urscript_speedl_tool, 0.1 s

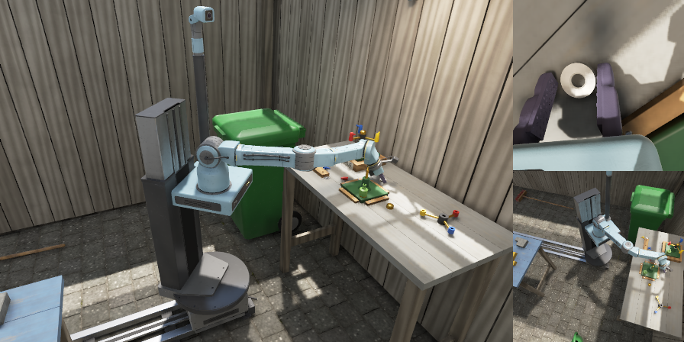R 613 817 1414, 57 82 -6, -10 0 -99, 41. Base. Camera 832, 0 48 88, 100 0 0

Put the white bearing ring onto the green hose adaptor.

speedl(in_tool([0.000, -0.004, 0.000, 0.00, 0.00, 0.00]), a=5)
rq_move(128)
set_base([0.000, 0.000, 0.00])
